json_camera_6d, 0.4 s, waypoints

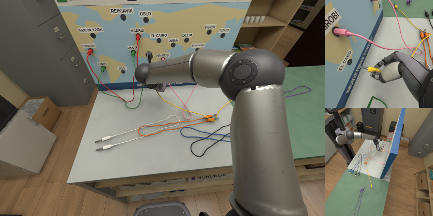R -34 -116 620, -38 -12 92, 87 29 39, 4, tips 13 27 104, 15 49 106, 6 38 53, -8 36 47. Base. Head -6 49. Camera 489, 0 -66 -75
{"arm": {"position": [-0.034, -0.116, 0.620], "rotation": [0.312, -0.950, 0.007, 0.873, 0.289, 0.394], "gripper": 0.004, "thumb": [0.013, 0.027, 0.104], "index": [0.015, 0.049, 0.106], "middle": [0.006, 0.038, 0.053], "ring": [-0.008, 0.036, 0.047]}, "base": [0.000, 0.000, 0.000], "head": [-0.100, 0.850]}

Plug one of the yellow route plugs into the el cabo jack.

{"arm": {"position": [-0.035, -0.132, 0.643], "rotation": [0.319, -0.947, 0.032, 0.867, 0.305, 0.394], "gripper": 0.000, "thumb": [0.015, 0.038, 0.101], "index": [0.015, 0.038, 0.102], "middle": [0.005, 0.038, 0.053], "ring": [-0.008, 0.036, 0.046]}, "base": [0.000, 0.000, 0.000], "head": [-0.100, 0.850]}
